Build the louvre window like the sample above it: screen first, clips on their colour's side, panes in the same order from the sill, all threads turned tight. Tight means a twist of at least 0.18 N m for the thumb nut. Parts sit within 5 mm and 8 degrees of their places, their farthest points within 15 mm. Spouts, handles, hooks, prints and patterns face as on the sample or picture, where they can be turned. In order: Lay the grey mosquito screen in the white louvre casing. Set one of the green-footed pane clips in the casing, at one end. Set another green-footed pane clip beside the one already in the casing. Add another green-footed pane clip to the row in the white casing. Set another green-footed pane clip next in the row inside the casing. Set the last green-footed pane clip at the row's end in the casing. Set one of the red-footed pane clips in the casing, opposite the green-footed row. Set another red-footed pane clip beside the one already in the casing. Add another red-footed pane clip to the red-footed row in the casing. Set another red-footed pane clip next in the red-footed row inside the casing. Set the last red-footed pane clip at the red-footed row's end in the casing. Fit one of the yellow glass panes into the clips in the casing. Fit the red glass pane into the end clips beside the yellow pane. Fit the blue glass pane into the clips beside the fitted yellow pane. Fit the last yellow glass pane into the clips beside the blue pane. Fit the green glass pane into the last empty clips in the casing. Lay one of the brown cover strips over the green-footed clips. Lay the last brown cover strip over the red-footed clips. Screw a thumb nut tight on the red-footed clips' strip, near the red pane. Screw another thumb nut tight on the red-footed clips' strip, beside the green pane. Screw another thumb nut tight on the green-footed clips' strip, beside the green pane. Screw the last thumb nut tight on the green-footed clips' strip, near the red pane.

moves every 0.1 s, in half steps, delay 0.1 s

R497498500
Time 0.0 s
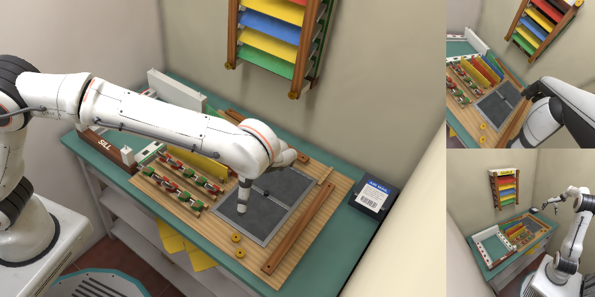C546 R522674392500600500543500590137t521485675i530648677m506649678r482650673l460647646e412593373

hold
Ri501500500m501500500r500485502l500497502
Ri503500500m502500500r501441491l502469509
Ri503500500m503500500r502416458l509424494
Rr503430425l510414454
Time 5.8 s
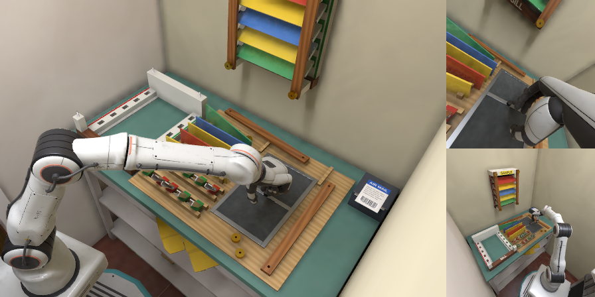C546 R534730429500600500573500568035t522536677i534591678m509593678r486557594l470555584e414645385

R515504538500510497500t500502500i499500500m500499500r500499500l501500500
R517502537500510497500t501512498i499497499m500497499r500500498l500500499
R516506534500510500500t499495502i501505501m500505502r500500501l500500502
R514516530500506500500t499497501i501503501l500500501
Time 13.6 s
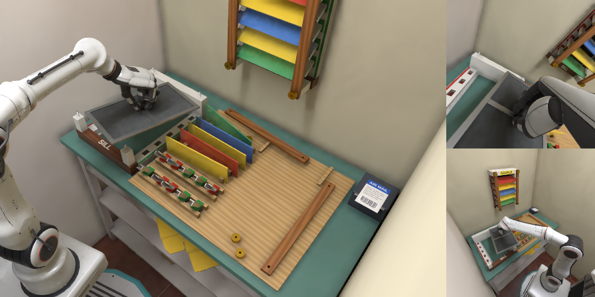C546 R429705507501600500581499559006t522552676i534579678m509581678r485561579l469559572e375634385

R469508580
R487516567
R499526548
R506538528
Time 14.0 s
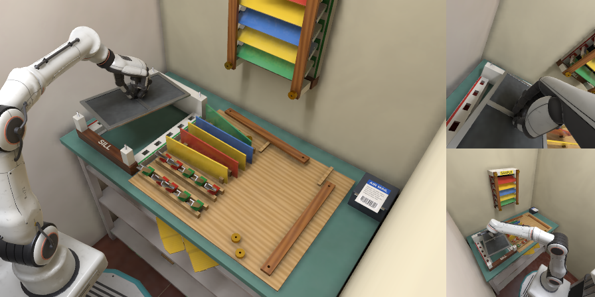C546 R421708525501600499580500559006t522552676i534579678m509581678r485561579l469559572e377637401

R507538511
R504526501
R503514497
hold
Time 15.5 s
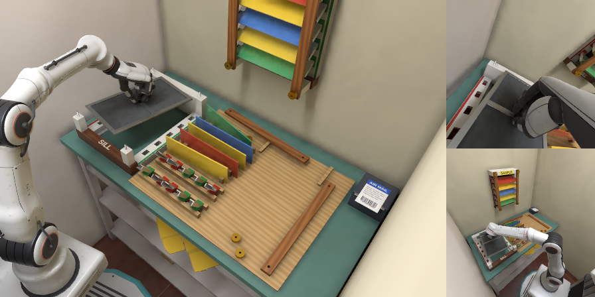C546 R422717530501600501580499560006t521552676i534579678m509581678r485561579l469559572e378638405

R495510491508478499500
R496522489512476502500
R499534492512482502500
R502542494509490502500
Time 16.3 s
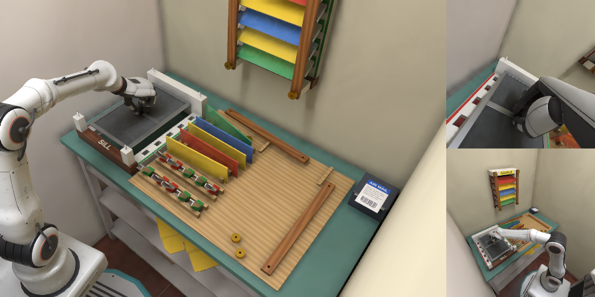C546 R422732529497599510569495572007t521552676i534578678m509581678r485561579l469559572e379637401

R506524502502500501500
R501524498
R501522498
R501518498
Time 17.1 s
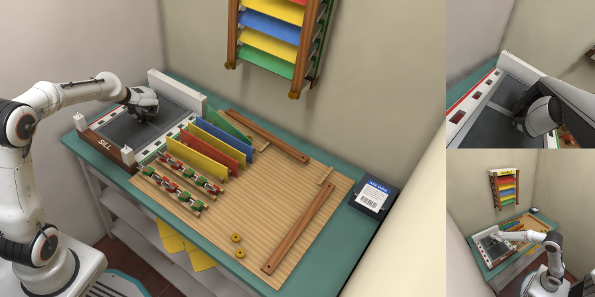C546 R424742530497599511569495572007t521552676i534578678m509581678r485561579l469559572e380639405

R500502497495500493500
R498508499495500493500
R500508497
R500506497
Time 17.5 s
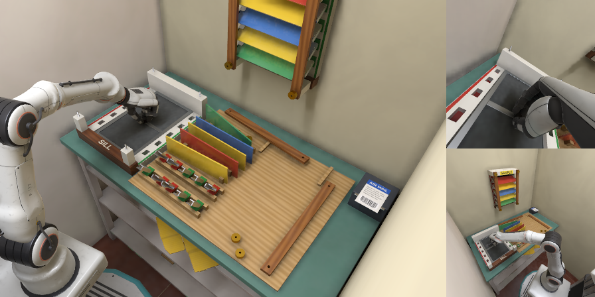C546 R424744530500600508569494572007t521552676i534578678m509581678r485561579l469559572e380639406

hold
hold
hold
R500504497
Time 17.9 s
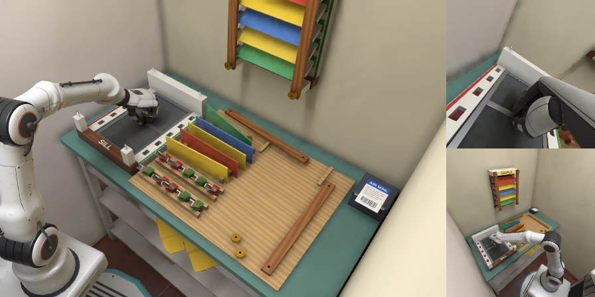C546 R424745530500600508569494572007t521552676i534578678m509581678r485561579l469559572e380639407

R498512499
R497516497
R497514497
hold
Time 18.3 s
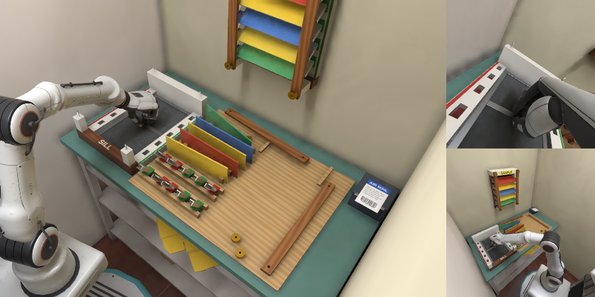C546 R423748530500600508569494572006t521552676i534578678m509581678r485561579l469559572e380640408

R500504497
hold
Rt502526490i497488495m499487494
R500506497t501520493i498491497m499490496
Rt500507498i499497499m500497499
Rt500499500i500501500m501500500
Rt500498500i500501500m501501500
Rt500498500i500501500m500502500
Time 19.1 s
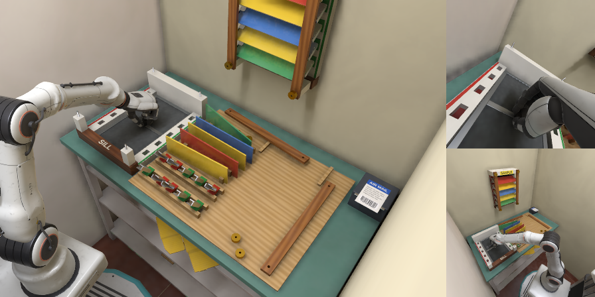C546 R423748530500600509569494572008t521552676i534579678m509582678r485561579l469559572e380640408

Rt499497500i500502499m500502499
Rt499494500i500507499m500506499r500499502l500499502
Rt500490501i500510500m500508500r501496504l500500504
Rt500489501i499508501m500506500r500498508l500499505
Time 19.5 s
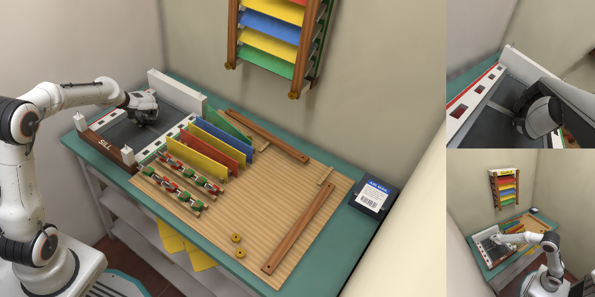C546 R423748530500600509569494572018t521549676i535587677m509589678r486559582l468559574e380640408

Rt500489501i499503500m500501500r500499506l502497508
Rt499491501i499500500r500500504
Rt499492501r500500503l501499503
Rr500500503l500500503
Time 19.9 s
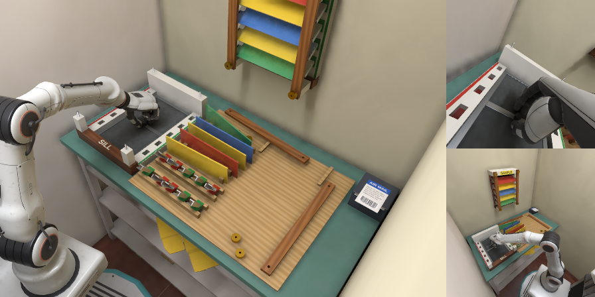C546 R423748530500600509569494572026t522543676i533590678m509590678r486558589l470556582e380640408

Rt499494502r500500503
Rr500500503
R499502494r500500503l501499501
R499486494
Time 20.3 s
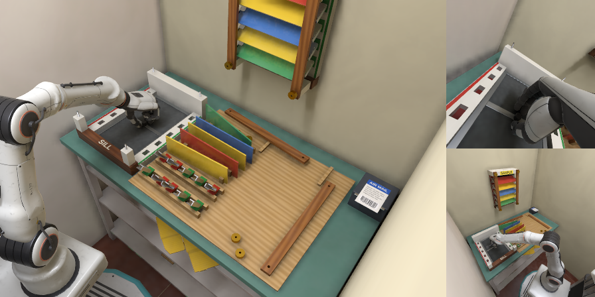C546 R423747530500600509569494572027t522542676i533590678m509590678r486558592l469556584e380640408

R501466496
R505446494500508500500t500502500
R515440484499516502500t500504499i500501500m500501500
R528448466499522504500t500504499
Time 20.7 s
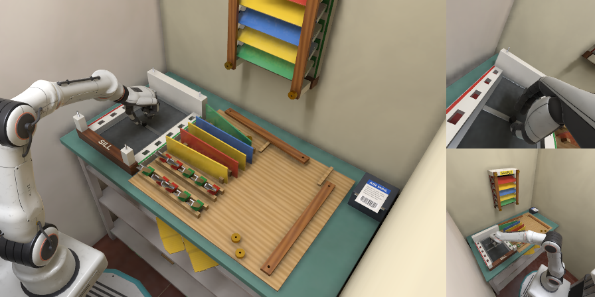C546 R424739529500600508572494569030t521538677i533590678m509590678r486557594l470555585e380639406

R538464446501528506500t500503499
R538474431501532506500
R533482424498536506500
R526486421498536506500
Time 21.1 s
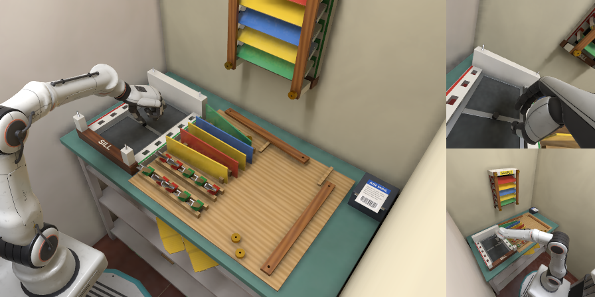C546 R432732517498600509586497551028t521542676i533591678m509591678r486557594l470555585e378637398

R519488423498536506500
R515486425498536506500
R510486424497536507500
R508488424495534506500
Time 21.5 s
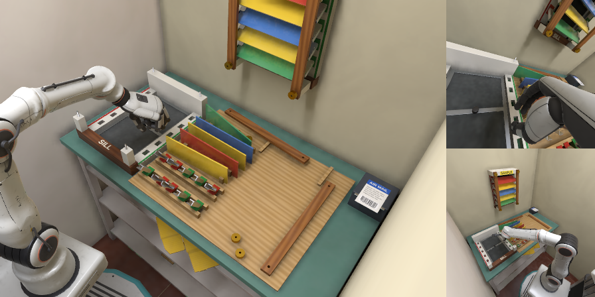C546 R436729501495599510597502526028t521542676i533591678m509591678r486557594l470555585e376635389

R505486424495534506500
R500484420495536506500
R497484421495536506500
R497484415494536508500
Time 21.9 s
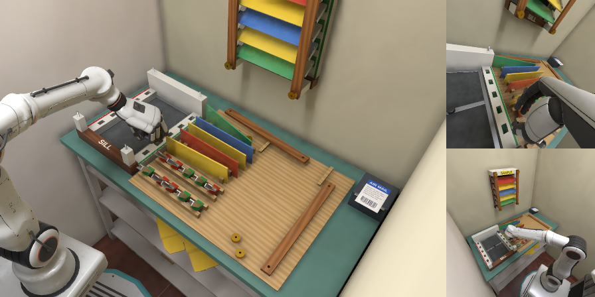C546 R436726484493599511600507499028t521542676i533591678m509591678r486557594l470555585e373634380

R494484415494532508500
R490488423495528506500
R491496438496520505500
R494508457495514503500
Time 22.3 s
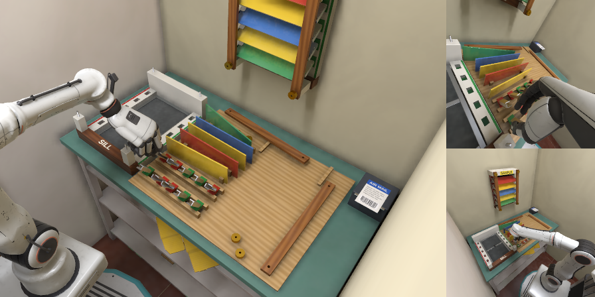C546 R435723467491599511596512476028t521542676i533591678m509591678r486557594l470555585e369634371

R495516471495510503500
R497522485
R499520494
hold
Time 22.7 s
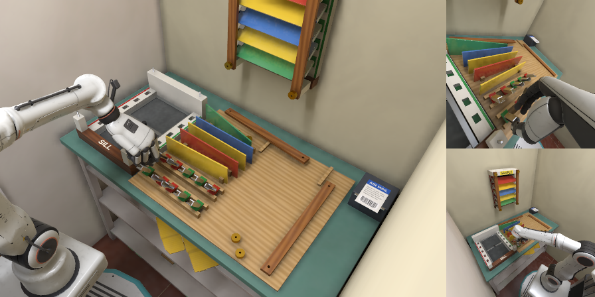C546 R434726461490599510595513470028t521542676i533591678m509591678r486557594l470555585e368635368

R500502500
R500500500
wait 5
R500500500
hold
hold
hold
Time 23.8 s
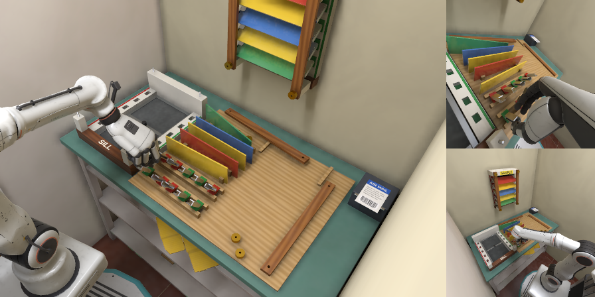C546 R434727461490599509595513470028t521542676i533591678m509591678r486557594l470555585e368635369

R500514500500496500500
R500528500500492500500
R501534498
R501530498
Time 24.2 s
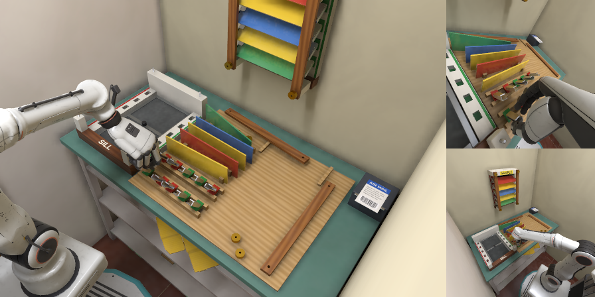C546 R434732462489599508596513474028t521542676i533591678m509591678r486557594l470555585e369635369

R500524500
R500516500
R500510497
hold
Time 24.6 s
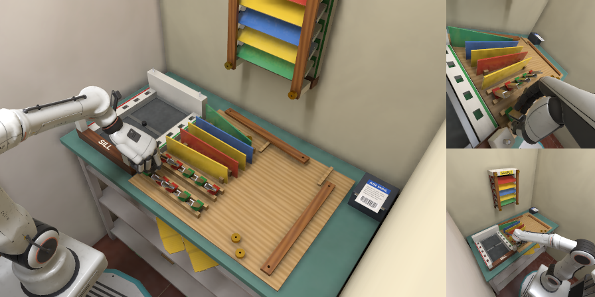C546 R434737462489599509596513474028t521542676i533591678m509591678r486557594l470555585e369634371

R500498500
Rt500502500i500498500m500498500
Rt500508500i500492500m500492500
Rt500505500i500495500m500496500
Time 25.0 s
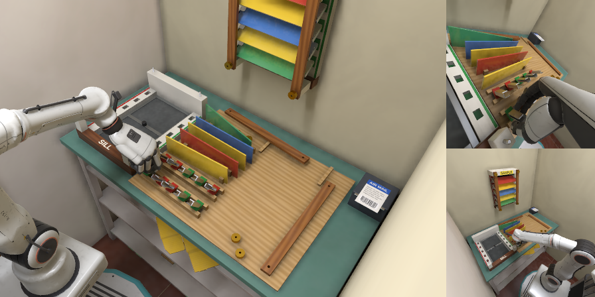C546 R434737462489599509596513474025t521543676i533590678m509590678r486557594l470555585e369634371

Rt500504499i500498499m500498499r500500499l500500499
Rt501508498i500498499m499497498r500500496l501501497
Rt501514496i499495498m499493497l501501496
Rt501512497r500500496l501501496
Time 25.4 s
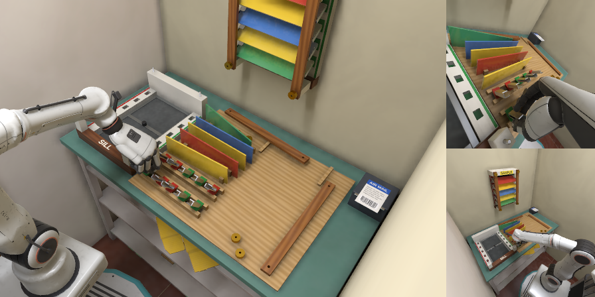C546 R434737462489599509596513474014t522550676i533583677m509587677r486557590l470556582e369634371

Rm500492497r500500496l501501496
Rr500501496
Rt500509497i500499500r500501496l500501497
Rm500491497r500501496l500501497
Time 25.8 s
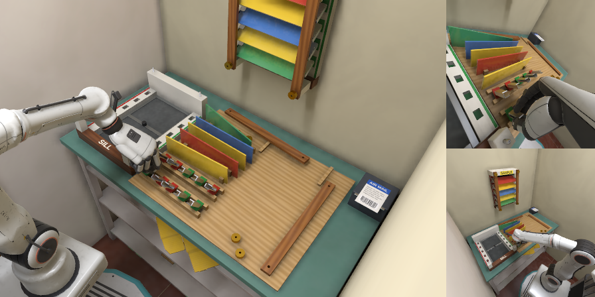C546 R434737462489599509596513474011t522551676i532580676m509587677r486558586l470557578e369634371

R501496498r500501496l500501497
R501480498r500501496l500501497
R500460500
R498442499i500499500r499502498l500501498
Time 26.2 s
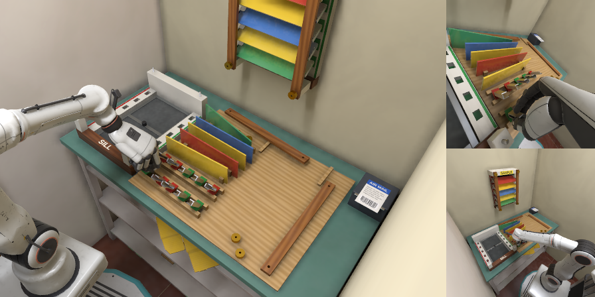C546 R434734461489599509596513474011t522552675i532580676m509587678r486559581l470558574e369635370

R499432502
R498432512500500500500
R497438526
R504452552
